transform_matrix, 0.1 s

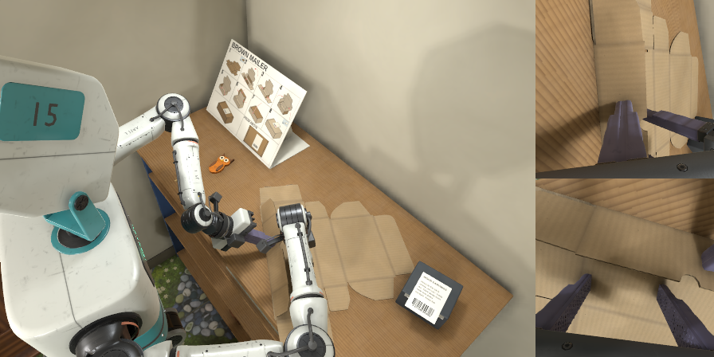R 509 -94 16, 15 -4 -99, 26 97 0, 94. L 466 9 41, 70 -19 -69, 67 -18 72, 0. Base. Camera 180 -496 979, 32 58 -75, 87 -49 0
right matrix: -0.954 0.259 0.148 0.509 0.256 0.966 -0.038 -0.094 -0.153 0.001 -0.988 0.016; gripper: 0.094
left matrix: 0.258 0.671 0.695 0.466 0.966 -0.177 -0.188 0.009 -0.003 0.720 -0.694 0.041; gripper: 0.000
base: 0.000 0.000 0.000

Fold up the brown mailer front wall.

right matrix: -0.956 0.262 0.132 0.505 0.260 0.965 -0.038 -0.098 -0.138 -0.002 -0.990 0.003; gripper: 0.095
left matrix: 0.258 0.751 0.607 0.457 0.966 -0.201 -0.161 0.019 0.001 0.628 -0.778 0.049
